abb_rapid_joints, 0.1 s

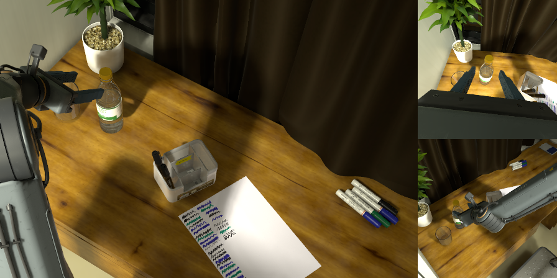R joints -49 17 120 -80 39 -61, 582 347 232, 76 -7 -64, -9 -100 0, 70. Torso joints 568. Camera -92 -305 1362, 51 24 -82, 51 -86 6
MoveAbsJ [-49.4,17.3,119.6,-79.5,39.1,-61.3], vmax, fine, tool0;
g_MoveTo 70.2;
Set_torso [568.3];

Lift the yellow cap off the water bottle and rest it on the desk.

MoveAbsJ [-46.5,19.7,116.3,-80.2,37.3,-63.2], vmax, fine, tool0;
